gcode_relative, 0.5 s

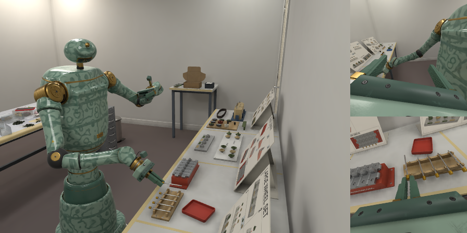R 627 -237 851, 85 0 -53, 0 -100 0, 8. L 361 107 1157, -10 -99 -7, -96 11 -25, 110. Base. Camera 1032 -1188 1469, -32 90 -28, 94 33 -1

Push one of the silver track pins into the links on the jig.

T1 G91 G1 X-33.8 Y92.4 Z42.0 A0.0 B0.0 C0.0 S0.3
